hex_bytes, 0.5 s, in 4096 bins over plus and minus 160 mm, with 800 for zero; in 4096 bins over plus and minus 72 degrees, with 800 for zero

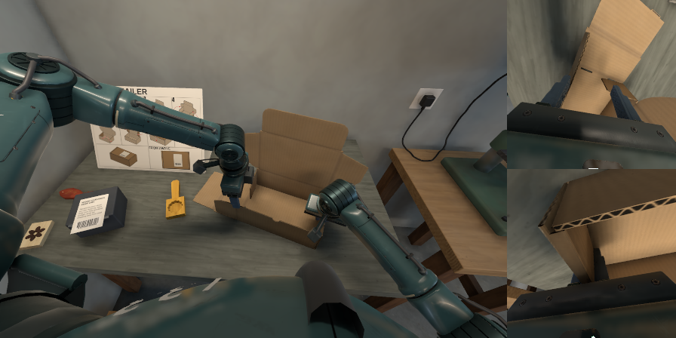R 208 564 340, 12 94 32, -92 -1 38, 9. L -41 483 377, 4 99 15, 17 -15 97, 72. Base. Head 15 46. Camera 588, 0 72 70, 100 0 0

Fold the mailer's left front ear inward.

800800800800800800EED95A67874686085C3FEB59800800800800800
